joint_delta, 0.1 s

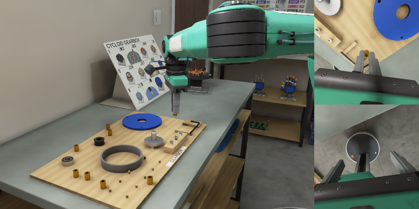R joints 142 42 -100 125 -44 89 -100, 346 -137 378, 0 1 -100, 0 -100 -1, 110. L joints 106 76 -115 118 -91 80 -88, 472 408 78, -1 0 -100, 77 -64 -1, 12. Torso joints 620. Base. Camera -24 1126 403, 59 -74 -33, -78 -62 0

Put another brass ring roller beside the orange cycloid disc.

R501500501499501501500500 L509434503498522495511488 T498
